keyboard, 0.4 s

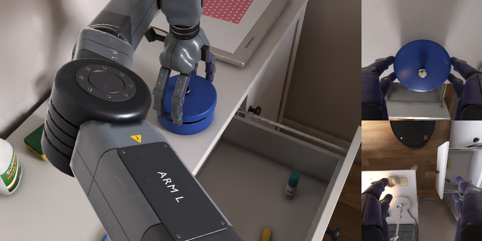R 423 517 379, 0 100 0, -87 0 49, 151, tips 22 -87 176, 22 87 176, -22 87 176, -22 -87 176. L -6 763 741, 0 100 -1, 49 1 87, 127, tips 23 75 178, 22 -71 177, -22 -72 177, -22 75 176. Camera 1629, -2 75 66, 100 2 0

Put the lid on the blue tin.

L> a1 f1 k1 l1 x14
